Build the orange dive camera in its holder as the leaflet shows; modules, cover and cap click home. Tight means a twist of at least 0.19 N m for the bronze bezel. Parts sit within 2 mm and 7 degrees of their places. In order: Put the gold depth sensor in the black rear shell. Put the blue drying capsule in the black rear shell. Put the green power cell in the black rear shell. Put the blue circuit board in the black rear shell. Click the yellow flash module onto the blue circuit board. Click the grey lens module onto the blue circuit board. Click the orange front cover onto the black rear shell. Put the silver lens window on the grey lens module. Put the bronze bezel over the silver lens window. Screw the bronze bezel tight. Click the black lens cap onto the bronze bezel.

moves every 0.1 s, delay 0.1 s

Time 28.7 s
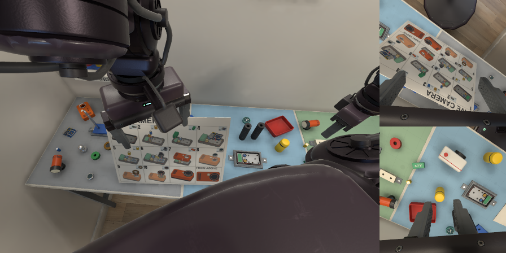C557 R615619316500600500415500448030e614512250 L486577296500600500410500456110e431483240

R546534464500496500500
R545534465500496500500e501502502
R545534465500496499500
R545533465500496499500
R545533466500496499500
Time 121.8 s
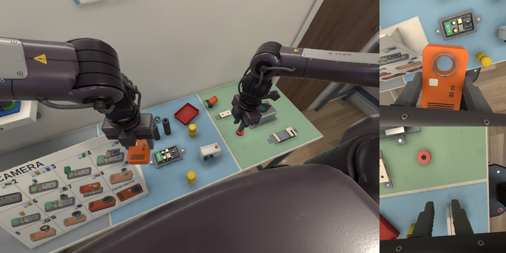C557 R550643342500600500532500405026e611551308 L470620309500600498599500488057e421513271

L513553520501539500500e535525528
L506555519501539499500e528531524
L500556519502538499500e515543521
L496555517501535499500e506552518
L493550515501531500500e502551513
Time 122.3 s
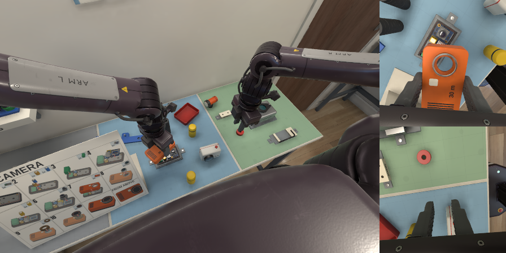C557 R550643342500600500532500405026e610551308 L476650320500600499566499425057e433533284

L493538510501524500500e500539507
L494525506501516500500e500526503
L496511502501508500500e500515501
Re498498502
L499499499
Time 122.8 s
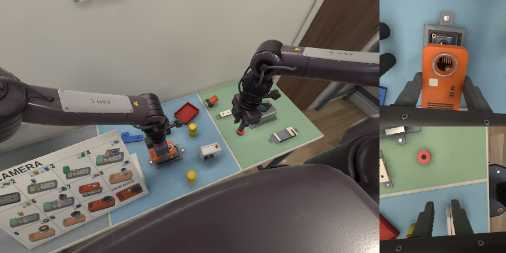C557 R550641342500600500532500405026e611551308 L474664324500600500538500408057e433544285

hold
hold
L503500501e503507501
L507502503e506510502
L508504503e508512502
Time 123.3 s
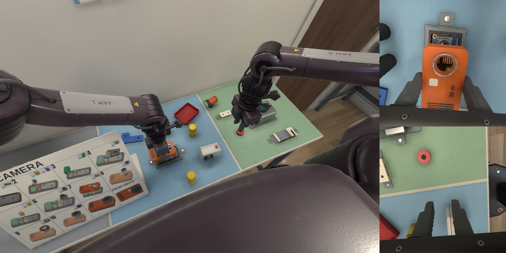C557 R550643342500600500532500405026e611551308 L475666325500600500539500408057e434547286

L507506502e506514502
L504509501e505515502
L501511499500499500500e504515501
L499511498e501517500
L499509499e501513499
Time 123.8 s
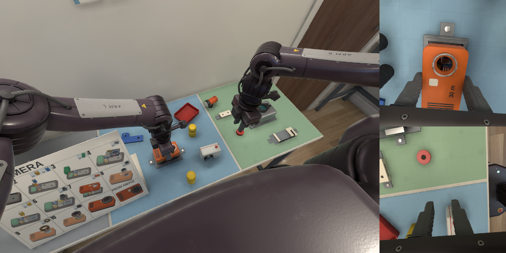C557 R550643342500600500532500405026e611551308 L478671327500600499540500408057e435555286

L499507499501500500500e501512500
L500504499e501510500
Le501506500
hold
hold
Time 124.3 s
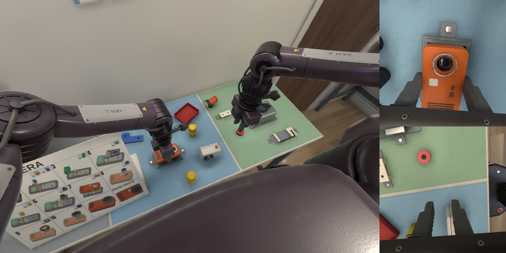C557 R550643342500600500532500405026e611551308 L478674327500600500540500408057e434558286

hold
hold
hold
L498499498
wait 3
L500500498
L501500498e501508500
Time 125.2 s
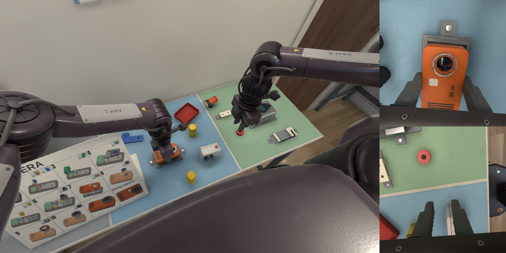C557 R550643342500600500532500405026e611551308 L477674327500600500540500408057e434558286

L501501498e501510500
L500502499500500500500e501509499
L499503499
L499503499
hold
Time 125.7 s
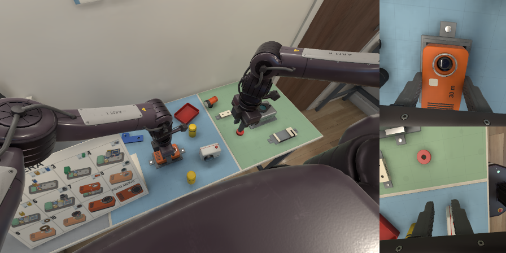C557 R550643342500600500532500405026e611551308 L478675327500600500539500408057e433561285

hold
hold
L500503499
L500505499
L500507498
L499509498e502512499
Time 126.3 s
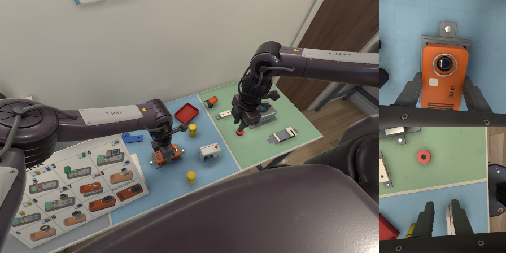C557 R550643343500600500532500405026e611551309 L478675327500600500539500408057e434562286

L499510498e502514499
L500511499e504514499
L500512499
hold
hold
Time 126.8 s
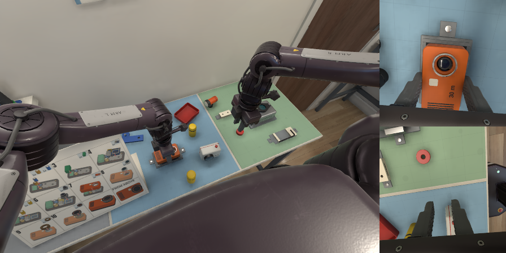C557 R550643343500600500532500405026e610551310 L477675328500600500539500408057e433564286

L499506498
L499501498499500500510
L499499498499500500509
hold
hold
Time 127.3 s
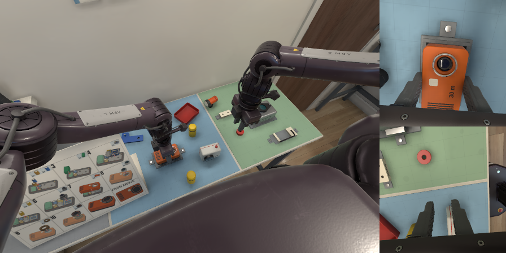C557 R550643342500600500532500405026e611551308 L477675326500600499539499408061e432564284

L499497497
L499488496500499501500
L498476494500497501500
L496463486500494501500
L493453478499490502476
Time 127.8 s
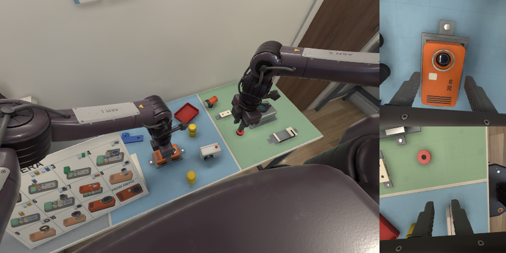C557 R550642342500600500532500405026e611551308 L477665323498600499544500410066e428558284

L491448469498485503500
L489448463498482503500e478463491
L486451460498481503500e483453489
L483453459496480504500e487449486
L476455459495480503500e482454479
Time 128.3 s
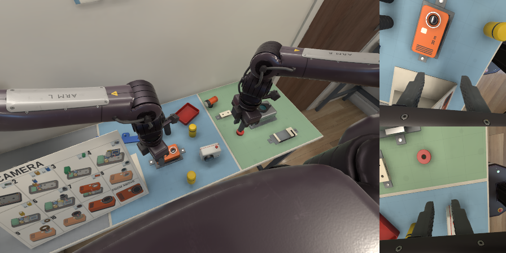C557 R550643342500600500532500405026e611551308 L471641307494600496567501426042e416536278

L468458460496481503500e474459471
L459461462496482503500e473459464
L453465465495483503500e472466459
L449470468495484502500e471474454
L446476471495485502500e473478451
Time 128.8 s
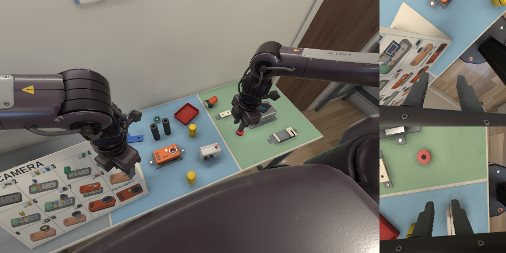C557 R550643342500600500532500405026e611551308 L451619288492599486588501453042e400516256

L443485472497485501500e472489449
L442495472498485500500e469503448
L442507472501484500500e469514447
L443518474503484500500e471525447
L447529475505485499500e474536447
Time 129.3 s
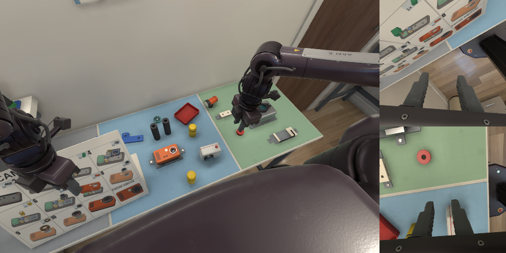C557 R550643343500600500532500405026e611551308 L420617273496598483598500480042e384519226

L450536476506485500500
L452538476506485500500e486546447
L453536475506485501500e492555442
L452534470505485501500e501554441
L450530466505485501500e511543445
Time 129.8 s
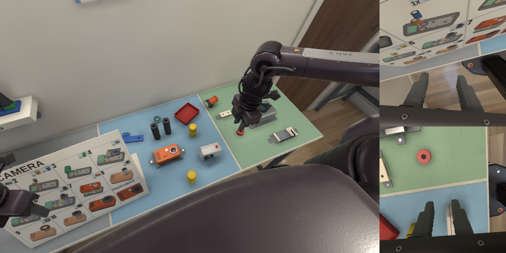C557 R550643343500600500532500405026e611551308 L394635261501600493600499509042e378546194

L450526464504484502500e515531452
L450524462503484502500e516518461
L449523462502484502500e513505472
L448524464501483502500
L448528471501482502500
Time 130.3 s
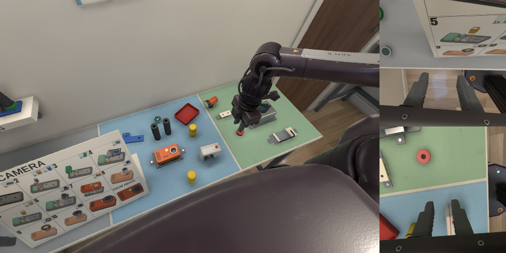C557 R550643343500600500532500405026e611551309 L364651240500600500591500541042e386555175

L449531478501482501500
L452533486500483501500
L458531492500485501500
L469524497500489501500e487501531
L481516500500493500500e492504524
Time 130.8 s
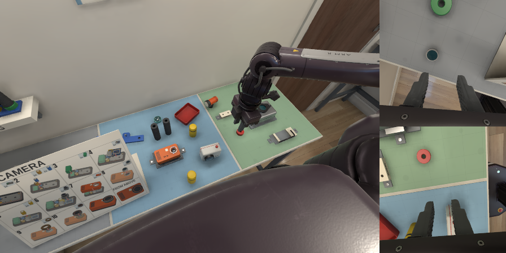C557 R550643343500600500532500405026e612552309 L342667232500600500576500565042e381554187

L492508500500496500500e497504514
hold
L501499499500500501500
hold
L501500500
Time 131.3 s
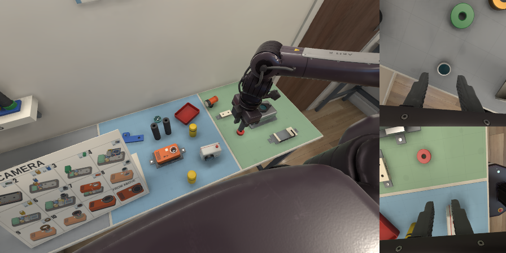C557 R550642343500600500532500405026e612551309 L338669233500600500573500568042e380554190

L501506501
L501513501
L501517501
L502517501
L501514501
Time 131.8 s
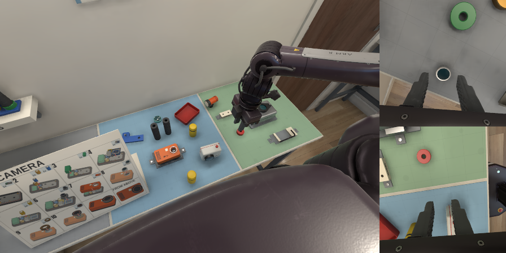C557 R550642343500600500532500405026e612551309 L338676233500600500573500568042e378556195

L501509500
L501504499
hold
hold
L501499499500500500479
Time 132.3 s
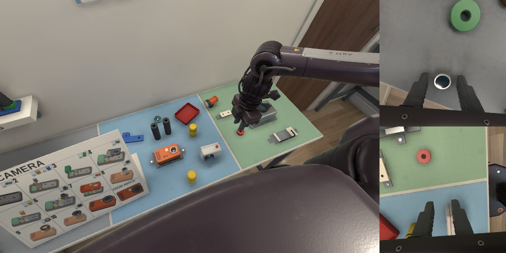C557 R550642343500600500532500405026e612551309 L338680234500600500573500568042e378557197

hold
L501499500
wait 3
L501499499500500500496
hold
hold
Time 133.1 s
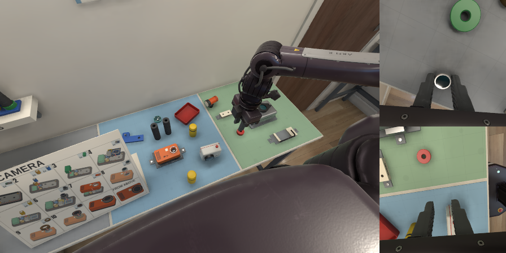C557 R550642343500600500532500405026e612551309 L338680234500600500573500568024e378557197

hold
hold
L502498500
hold
L502499500
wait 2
L504488501500500500490
L510476503500499500500
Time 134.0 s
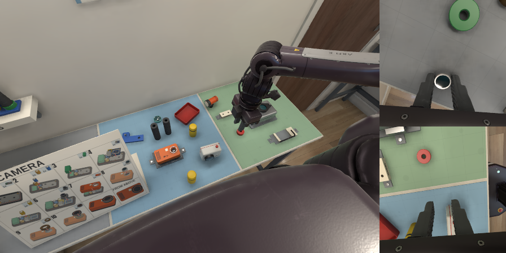C557 R550642343500600500532500405026e612551309 L339679234500600499573500568024e378556196

L521465506500498501500
L532458509500497501500
L541455513500497500500
L547457516500497500500
L550461521500497500500
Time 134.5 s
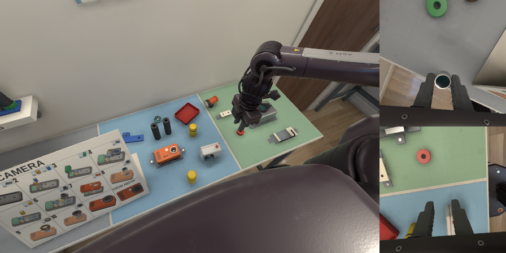C557 R550642343500600500532500405026e611551309 L354658240499600500570501571024e384553180

L551466525500497499500
L552472530
L553478535
L552484538
L552488539500501499500
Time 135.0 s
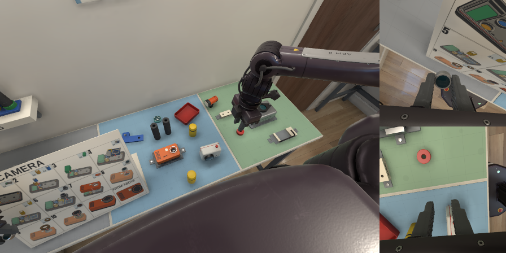C557 R550642343500600500532500405026e611551309 L382642256499600500568501574024e380552188

L552490539
L553491538500501499500e489494561
L555491536500501499500
L557490534500501499500
L557490530e511467571
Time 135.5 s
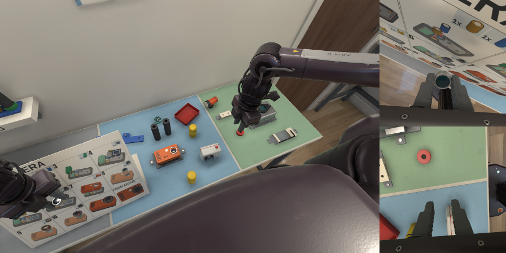C557 R550644343500600500532500405026e611551309 L411639277500600500569500572024e376551219

L558489529e520457573
L559487527e529464570
L560491526500499500500
L558497527500496500500
L558501530500494499500e543493556
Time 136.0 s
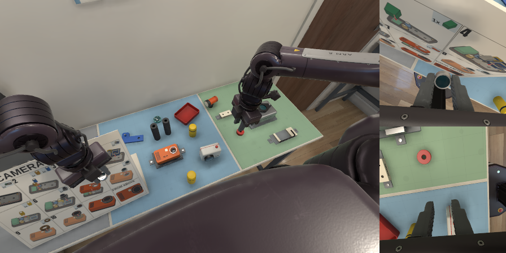C557 R550643343500600500532500405026e611551308 L442633293499600499568501573024e390536255

L556507532501492499500e548495551
L553512533501490500500e548507545
L551518534501487500500e549519540
L546523535501485500500e548523533
L539531534501482500500e546528526
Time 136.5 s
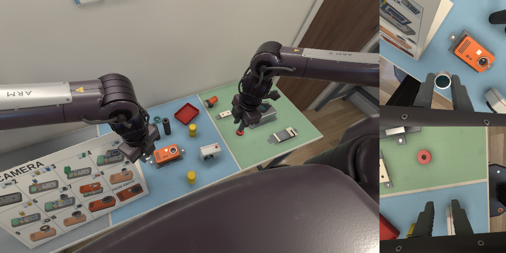C557 R550643342500600500532500405026e611551308 L472640312500600499553501585024e417541279

L532539533501480500500
L521544530501479500500
L511544525501480500500
L502537516501485500500
L497525508502490500500
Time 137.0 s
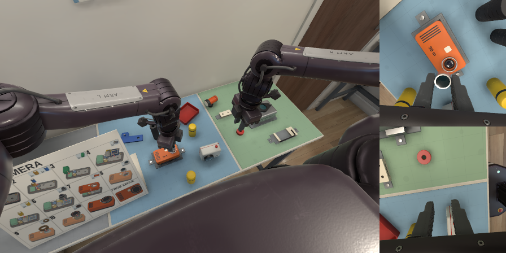C557 R550642342500600500532500405026e611551308 L486662329500600499517501599024e436558286

L496512503501495500500
L497503500
hold
hold
hold
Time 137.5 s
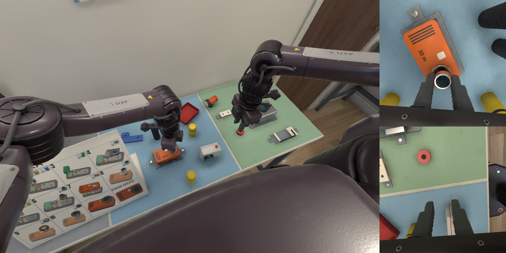C557 R550642342500600500532500405026e611551308 L485666330500600500512500599024e437561286

hold
L498499498
hold
L498499498
hold
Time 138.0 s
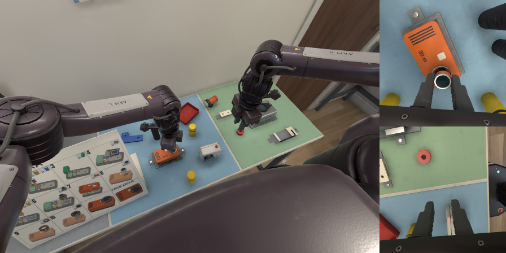C557 R550642342500600500532500405026e611551308 L484666330500600499512501599024e436561286

hold
hold
L500502498
L500504497
L500504497
L499503497
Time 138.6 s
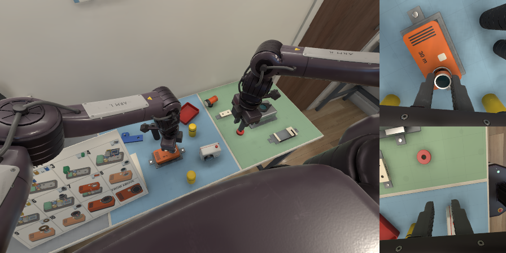C557 R550642342500600500532500405026e611551308 L484667330500600500512500599024e436562286

hold
hold
hold
L500501499501500500500
L500502499
L500502498
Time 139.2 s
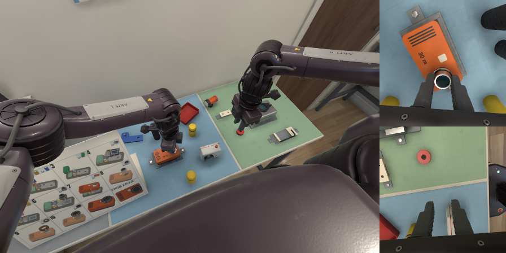C557 R550642342500600500532500405026e611551308 L485668329500600500512500599024e436562286

L499502499
L499502499
L500502498
hold
hold
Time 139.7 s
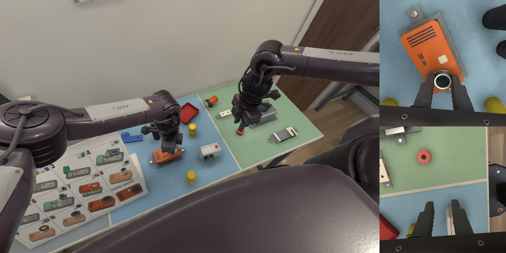C557 R550642342500600500532500405026e611551308 L485669329500600500512500599024e437563286

hold
hold
L500500499500500499510
L499500499500500499509
hold
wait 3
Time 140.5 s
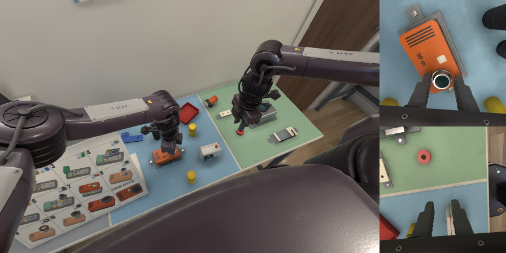C557 R550642342500600500532500405026e611551308 L484670329501600500513500599033e436563285

L500493498
L499481496500499501500
L498468490500496501500
L496457481500493500500
L494451473500490499524e473472495
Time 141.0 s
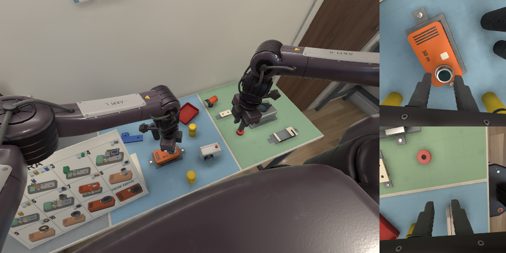C557 R550642342500600500532500405026e611551308 L484660327500600500508500600033e430557285

L492451467500487499500e474461492
L487454462500485499500e472461488
L479457459500485498500e465460480
L468462461500485496500e456467470
L456469465500486495500e446479459
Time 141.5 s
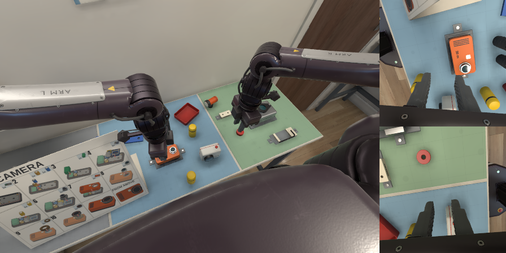C557 R550643342500600500532500405026e610551308 L476635308503600502483498599050e410537274

L447478470500488494500e442492449
L442485475500490493500e446498441
L440490478501491494500
L440494478502491495500
L441497476502490496500
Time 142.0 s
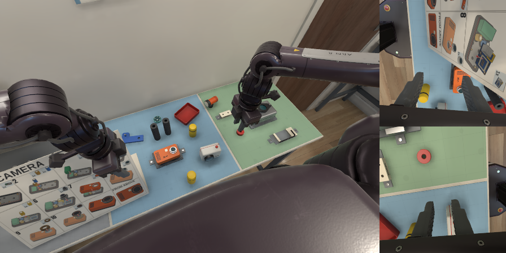C557 R550643342500600500532500405026e611551308 L447626295513599506463499593057e382536240

L441499474501489497500
L442501472501487498500e488514431
L443504470500486498500e496514435
L445506470500486499500e502516441
L446508469500485500500e506520444
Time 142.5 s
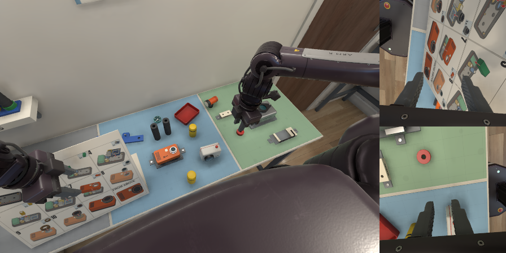C557 R550643343500600500532500405026e611551309 L415626280517598512442500582057e377545202

L445508467500484501500
L445509465500483501500
L445509465500482501500
L446510465499481500500
L445512467499480500500
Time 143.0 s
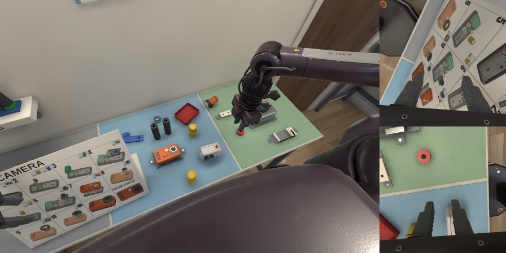C557 R550642343500600500532500405026e611551309 L385631262512598517419500559057e385555177

L444515471498479501500
L443519477497478502500
L442522486497478502500
L442526495496478502500
L444530504494478502500
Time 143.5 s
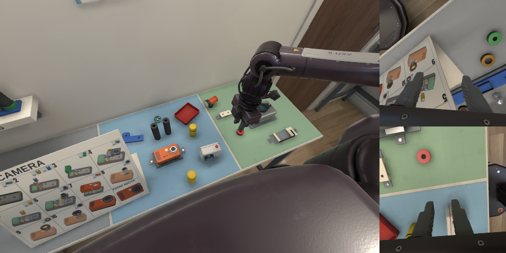C557 R550642343500600500532500405026e611551309 L350644249504599515402501518057e384554179

L449534514494477501500
L457537523494475501500
L469538530494474501500
L485537535494475500500
L498532534496479500500
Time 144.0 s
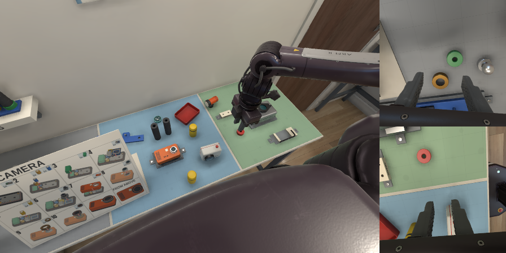C557 R551642343500600500532500405026e612551309 L330662259500600504403501476057e376556213

L506522527498485500500
L507512515499492500500
L504504506499497500500
hold
hold
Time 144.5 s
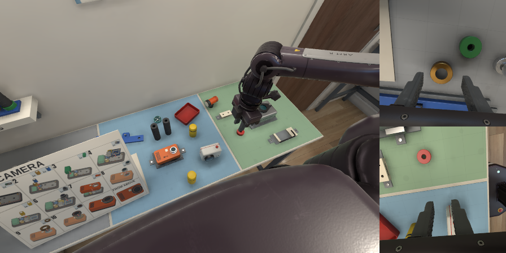C557 R551642343500600500532500405026e612551308 L331671268500600500409500458057e377561224

hold
hold
hold
L503498500
hold
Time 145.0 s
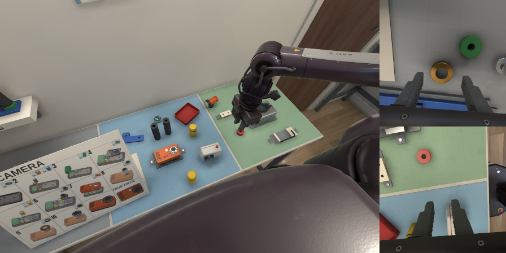C557 R551642343500600500532500405026e612551308 L331671268500600500409500458057e377561224

L502499499
hold
L501499499
hold
L501504500
L500511500
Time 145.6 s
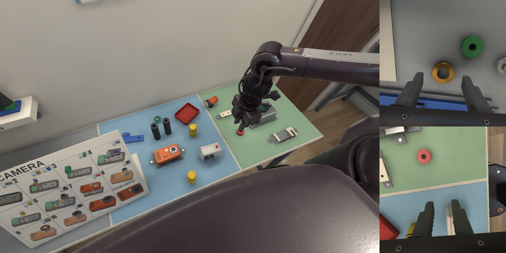C557 R550642343500600500532500405026e612551308 L331671269500600500409500458057e378562224

L500515501
L500517501
L500515500
L501510500
L501504499
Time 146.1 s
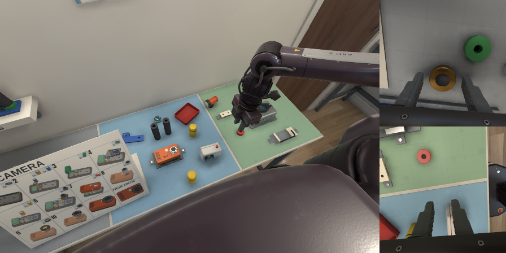C557 R551642343500600500532500405026e612551308 L331680269501600500409500458057e380568229

hold
L501499499
L501499499501500500479
Le500498503
hold
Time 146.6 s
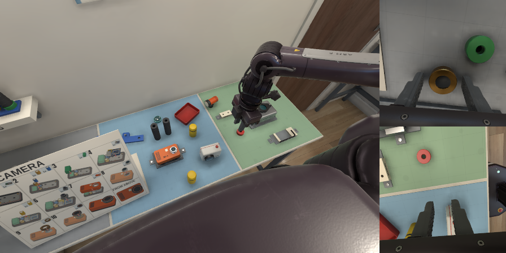C557 R551642343500600500532500405026e612551308 L331680269500600501409501458057e380567229

hold
hold
hold
hold
hold
L502488496500501501490
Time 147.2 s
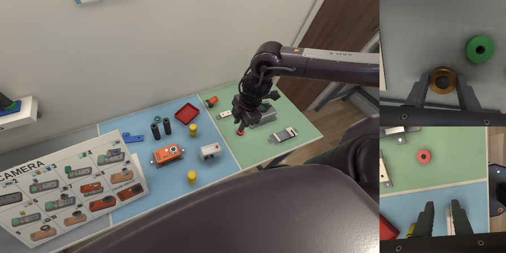C557 R551642343500600500532500405026e612551308 L331680269500600501409501458040e379567229

L503476492500502501490
L505466482500505500490
L508459471500508500500
L512456462500510500500
L516456458500512500500
